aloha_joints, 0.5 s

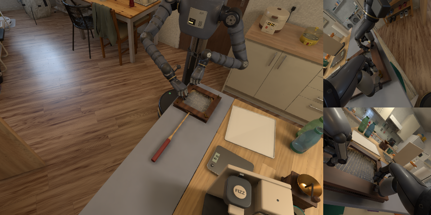R joints 54 12 -77 73 80 -30 -30, 544 137 52, 10 32 -94, 28 90 34, 11, tips 15 36 124, 24 62 125, 6 62 126, -10 40 66, -21 39 60. L joints 3 34 -39 134 2 -86 49, 382 144 53, 0 -1 -100, -100 3 0, 5, tips 17 -33 107, 18 -61 108, 7 -44 74, -10 -40 66, -21 -39 60. Torso joints 835. Base. Camera 1412 364 967, -59 -26 -76, -47 88 7
[0.052, 0.601, -0.680, 2.333, 0.034, -1.496, 0.856, 0.05, 0.017, -0.033, 0.107, 0.018, -0.061, 0.108, 0.007, -0.044, 0.074, -0.010, -0.040, 0.066, -0.021, -0.039, 0.060, 0.944, 0.213, -1.349, 1.266, 1.396, -0.519, -0.518, 0.11, 0.015, 0.036, 0.124, 0.024, 0.062, 0.125, 0.006, 0.062, 0.126, -0.010, 0.040, 0.066, -0.021, 0.039, 0.060, 0.835, 0.000, 0.000, 0.000]

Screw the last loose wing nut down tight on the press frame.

[0.021, 0.482, -0.701, 2.275, -0.164, -1.613, 1.010, 0.05, 0.016, -0.033, 0.106, 0.018, -0.061, 0.108, 0.007, -0.044, 0.074, -0.010, -0.040, 0.066, -0.022, -0.039, 0.059, 0.928, 0.202, -1.353, 1.234, 1.413, -0.514, -0.554, 0.33, 0.015, 0.014, 0.127, 0.024, 0.062, 0.126, 0.006, 0.062, 0.126, -0.010, 0.040, 0.066, -0.021, 0.039, 0.060, 0.835, 0.000, 0.000, 0.000]
